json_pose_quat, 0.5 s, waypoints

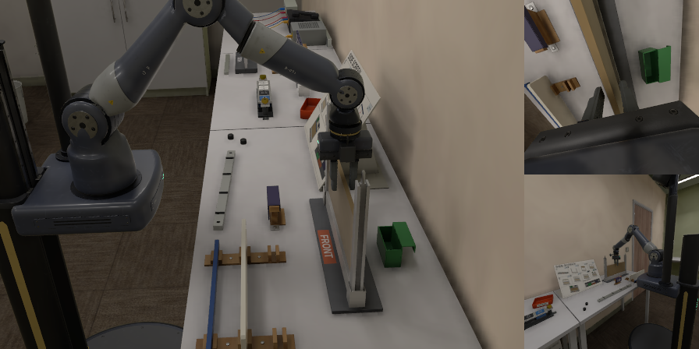R 607 -74 180, 0 -1 -100, 100 0 0, 29. Base. Camera 425 -1127 801, 0 87 -49, 100 -2 -4
{"arm": {"position": [0.607, -0.074, 0.180], "rotation": [0.002, 0.706, 0.709, -0.002], "gripper": 0.029}, "base": [0.000, 0.000, 0.000]}

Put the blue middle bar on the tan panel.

{"arm": {"position": [0.607, -0.074, 0.220], "rotation": [0.002, 0.704, 0.711, -0.005], "gripper": 0.046}}
